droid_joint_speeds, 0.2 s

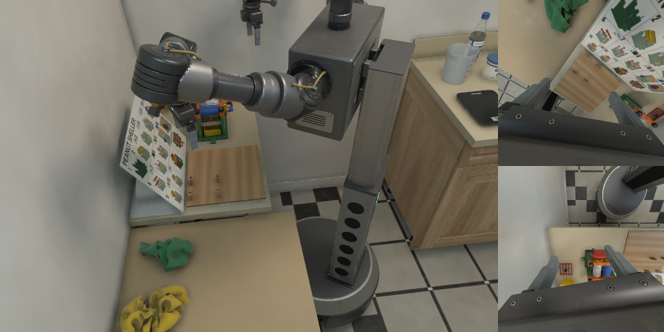R joints 120 38 -104 118 -84 23 122, 463 -260 345, 0 0 -100, -71 70 0, 86. L joints 137 50 -130 132 -69 19 -137, 399 341 313, 1 0 -100, 84 -54 1, 110. Torso joints 845. Base. Camera -225 1043 1059, 36 -62 -70, -89 -45 -6

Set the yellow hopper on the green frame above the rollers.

[0.01, 0.01, 0.01, 0.03, 0.00, 0.00, 0.02, 0.22, 0.02, 0.01, 0.01, 0.04, 0.00, 0.00, 0.03, 0.00, 0.000, 0.000, 0.000, 0.59]
